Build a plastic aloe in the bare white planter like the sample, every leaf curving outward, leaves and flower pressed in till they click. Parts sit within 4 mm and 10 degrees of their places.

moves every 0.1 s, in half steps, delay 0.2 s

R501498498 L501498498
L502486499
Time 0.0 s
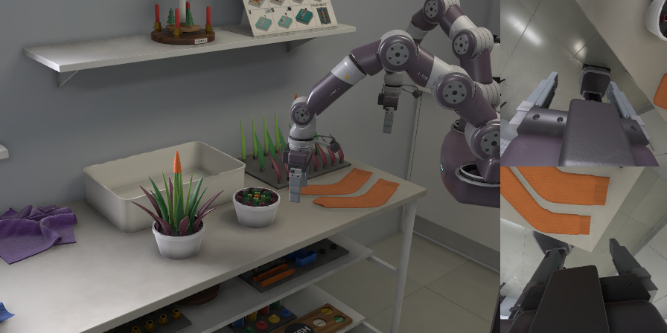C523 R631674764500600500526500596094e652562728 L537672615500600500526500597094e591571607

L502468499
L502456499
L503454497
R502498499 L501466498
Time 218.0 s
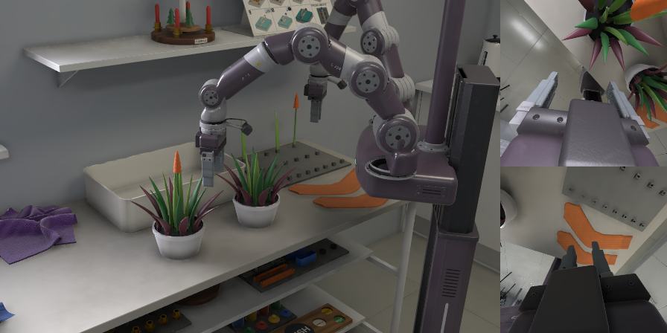C523 R564664754499600499530501595031e590550725 L480662615500600500520500598094e539569609

hold
hold
hold
hold
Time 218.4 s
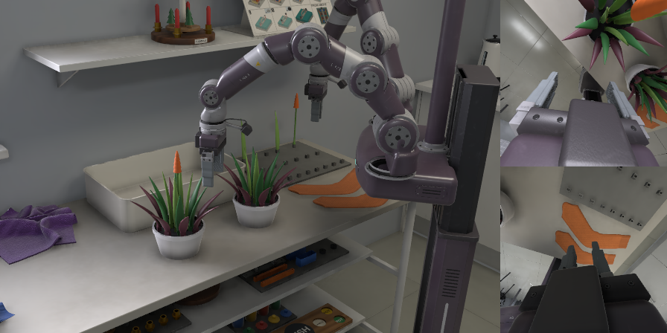C523 R564664754500600500530500595031e590550725 L479662615500600500520500598094e539569610

hold
hold
B501500500
B505503503
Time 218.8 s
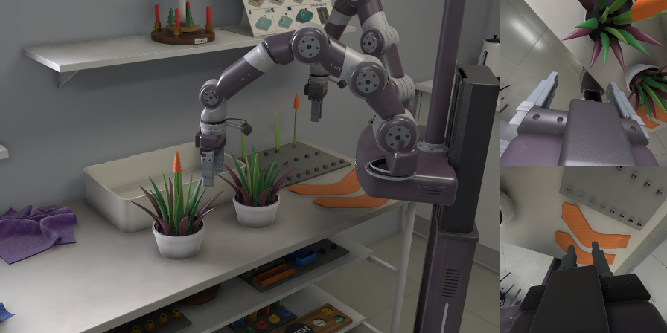C523 R564664754500600500530500595031e590550725 L479662615500600500520500598094e539569610

B512509508
B521515513
B529520518
B536525522
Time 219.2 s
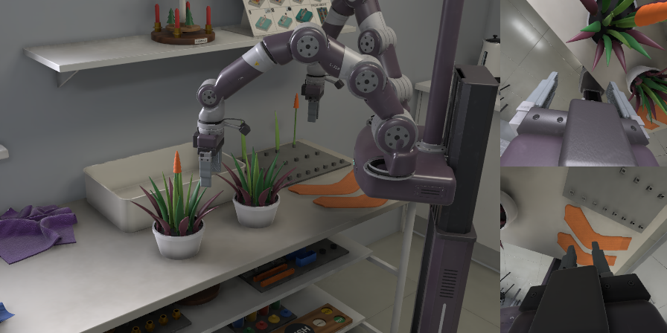C523 R559664752500600500528500596031e586550723 L477661611499600499518501598094e536569608

R496500496 B542530526
B546534529
R500498497 B550536532
B553538533
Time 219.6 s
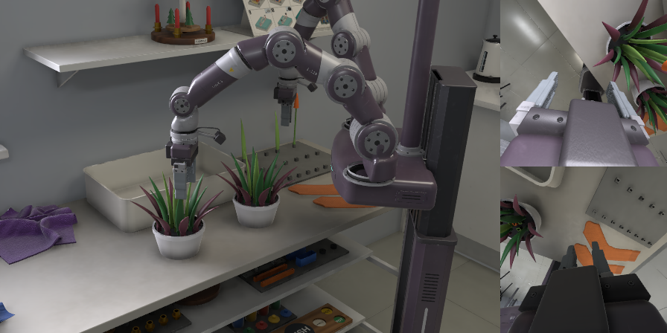C523 R532664739500600500521500598031e564550713 L461662592500600500511500599094e522569594

B554540534
B554540534
B553538533
B551536532
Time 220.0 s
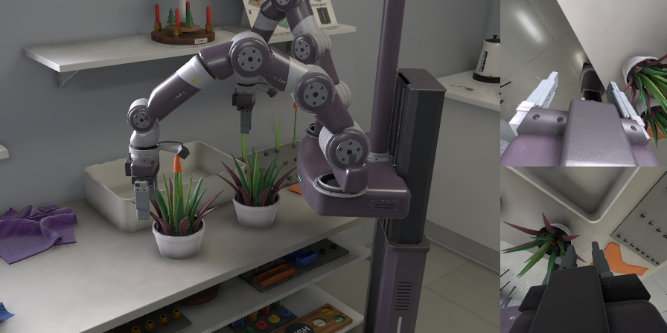C523 R493664713500600500510500599031e524550690 L439662560500600500499500600094e498569567

B546534530
B542530527
B536526523
B529520518
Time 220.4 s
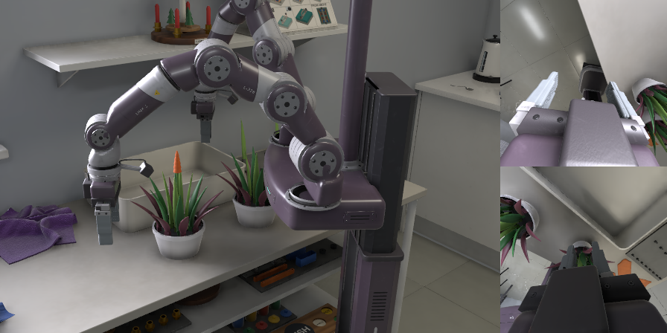C523 R464664690500600500501500600031e498550670 L424662532500600500490500600094e483568545

B521515513
B513509508
hold
hold
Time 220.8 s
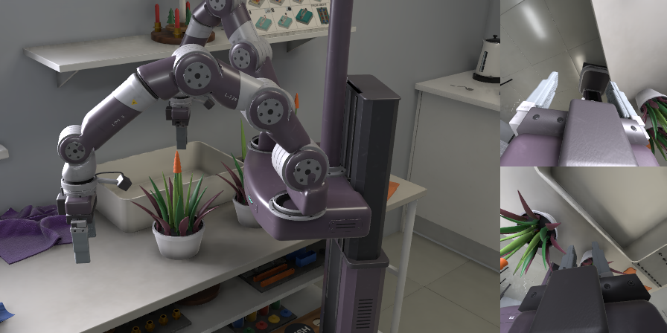C523 R452664679500600500497500600031e487550661 L419662519500600500486500599094e477568535

hold
hold
hold
hold
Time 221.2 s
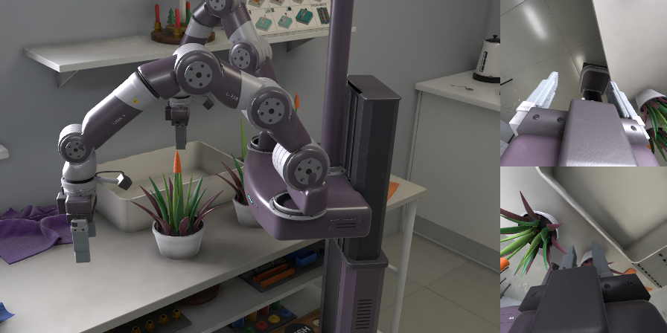C523 R452664679500600500497500600031e486550659 L419662519500600500486500599094e476569534

hold
hold
hold
E492500
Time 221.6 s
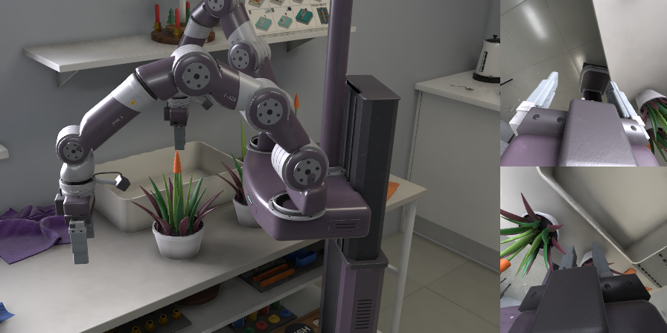C523 R451664679500600500497500600031e486550659 L418662519500600500486500599094e476569534

E469498
E436496
E404493
E383492
